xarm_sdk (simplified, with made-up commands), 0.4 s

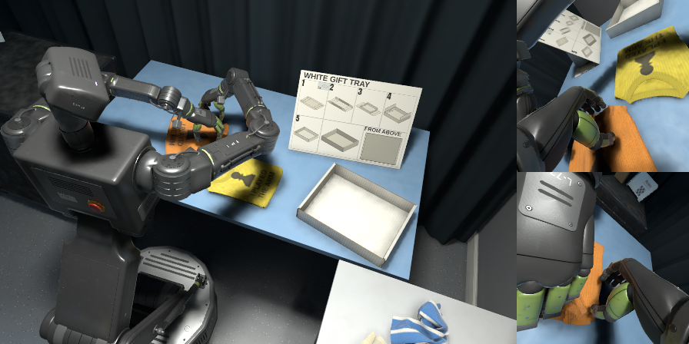R 548 -106 868, -1 -1 -100, 7 100 -1, 52, tips 15 13 124, 21 80 125, 4 80 125, -13 81 121, -27 83 109. L 428 -137 868, 2 -3 -100, -42 91 -4, 51, tips 15 -14 124, 21 -80 125, 4 -81 125, -13 -81 122, -28 -83 109. Base. Camera -466 -589 1892, 60 18 -78, 30 -96 1
right.set_servo_cartesian([547.5, -106.2, 867.6, -179.5, -0.4, 175.9])
right.set_gripper_position(456)
right.move_thumb(14.8, 13.4, 124.4)
right.move_index(20.8, 79.8, 125.0)
right.move_middle(3.7, 80.0, 125.2)
right.move_ring(-12.7, 80.6, 121.5)
right.move_little(-27.3, 82.5, 109.1)
left.set_servo_cartesian([428.2, -136.6, 868.1, -177.6, 0.3, -155.2])
left.set_gripper_position(456)
left.move_thumb(14.6, -13.8, 124.3)
left.move_index(21.0, -80.0, 125.4)
left.move_middle(4.0, -80.6, 125.3)
left.move_ring(-12.5, -80.6, 121.6)
left.move_little(-27.5, -82.9, 109.1)
base.move(0.0, 0.0, 0.0)

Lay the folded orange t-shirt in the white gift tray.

right.set_servo_cartesian([549.2, -99.8, 866.3, -179.9, -0.2, 176.9])
right.set_gripper_position(459)
right.move_thumb(14.9, 13.7, 124.3)
right.move_index(20.7, 79.8, 125.0)
right.move_middle(3.7, 80.1, 125.2)
right.move_ring(-12.7, 80.8, 121.5)
right.move_little(-27.3, 82.5, 109.0)
left.set_servo_cartesian([430.5, -134.6, 867.5, -178.9, 0.4, -154.2])
left.set_gripper_position(457)
left.move_thumb(14.6, -13.7, 124.3)
left.move_index(21.0, -80.2, 125.4)
left.move_middle(4.1, -80.8, 125.2)
left.move_ring(-12.5, -80.8, 121.6)
left.move_little(-27.6, -83.0, 109.0)
base.move(-0.1, 0.0, 0.0)
